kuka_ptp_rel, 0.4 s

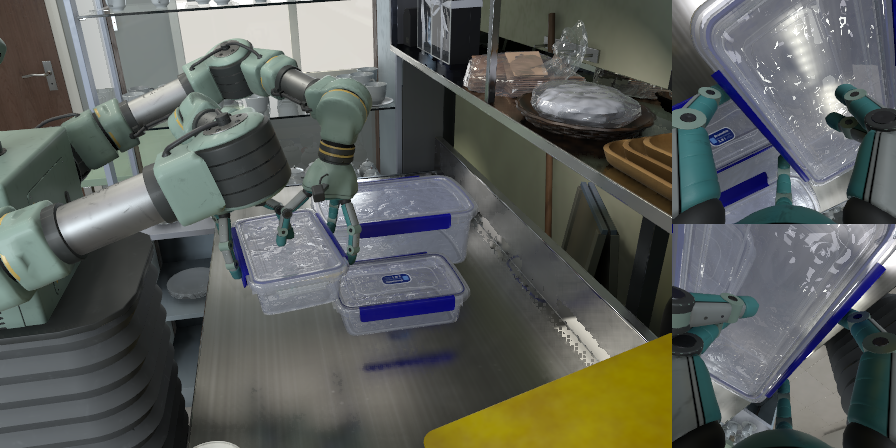R joints 107 3 -90 114 -121 105 70, 381 74 188, 22 3 -97, -96 -14 -23, 124, tips 0 -70 147, 61 35 147, -61 35 146. L joints 112 16 -112 79 -86 103 -149, 504 66 189, -23 -4 -97, -96 -14 23, 124, tips 0 70 147, 61 -35 147, -61 -35 147. Torso joints 363. Base. Camera 428 -827 645, 11 90 -43, 99 -14 -5

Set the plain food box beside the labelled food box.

R: PTP_REL {A1 -0.01, A2 -0.08, A3 -0.03, A4 -0.14, A5 0.01, A6 -0.01, A7 -0.07}
R: GRIP(109.2)
R: SET_middle({middle_x 1.0, middle_y 0.4, middle_z 0.2})
L: PTP_REL {A1 0.02, A2 -0.05, A3 -0.10, A4 -0.13, A5 -0.04, A6 0.12, A7 -0.34}
L: GRIP(109.3)
L: SET_index({index_x -1.1, index_y 0.1, index_z 0.3})
SET_base({forward 15.4, left -105.7, turn_left 0.05})
